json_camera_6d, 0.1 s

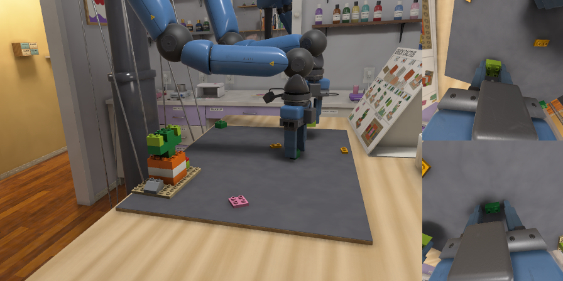R 223 24 868, 5 95 30, -60 27 -76, 50. L 301 -65 999, 4 95 30, -100 3 5, 30. Base. Camera 321, -5 -95 -29
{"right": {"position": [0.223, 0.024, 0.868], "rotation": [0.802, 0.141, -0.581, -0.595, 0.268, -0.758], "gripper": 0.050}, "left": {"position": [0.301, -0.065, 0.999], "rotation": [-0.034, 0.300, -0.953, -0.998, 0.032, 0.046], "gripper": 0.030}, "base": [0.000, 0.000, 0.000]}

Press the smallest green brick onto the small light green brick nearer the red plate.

{"right": {"position": [0.224, 0.028, 0.869], "rotation": [0.802, 0.139, -0.581, -0.596, 0.268, -0.757], "gripper": 0.050}, "left": {"position": [0.301, -0.065, 0.999], "rotation": [-0.034, 0.300, -0.953, -0.998, 0.031, 0.046], "gripper": 0.000}, "base": [0.000, 0.000, 0.000]}
